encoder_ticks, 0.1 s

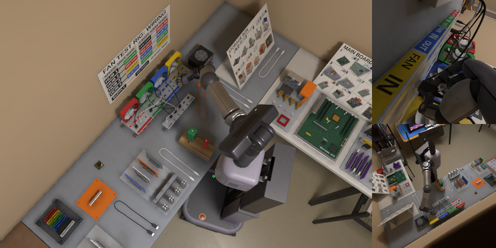R joints 89 42 -29 64 -67 84 -32, 467 -501 850, 81 -25 -52, 32 95 4, 4, tips 15 28 91, 15 52 93, 5 38 52, -9 37 46. Torso joints 825. Base. Camera 221 376 2443, 7 -36 -93, -95 -30 5
3058,2524,1718,2772,1282,3006,1682,4,15,28,91,15,52,93,5,38,52,-9,37,46,825,0,0,2048

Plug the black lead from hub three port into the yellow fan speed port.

3055,2524,1720,2769,1282,3005,1682,0,21,59,62,23,21,63,5,38,53,-9,37,46,825,0,0,2048
